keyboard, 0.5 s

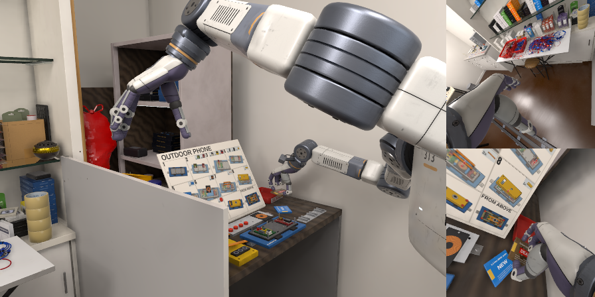R 221 433 1329, -5 100 2, -58 -5 81, 31, tips 15 15 112, 16 78 112, 7 45 62, -10 43 56, -22 42 51. L -128 86 623, 0 100 0, 100 0 1, 96, tips 15 12 123, 21 -106 124, 4 -106 125, -13 -107 122, -28 -104 102. Base. Camera 1311, 0 18 98, 100 1 0

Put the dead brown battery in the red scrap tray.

R> a37 f8 w89 i1 e4 j1 x15
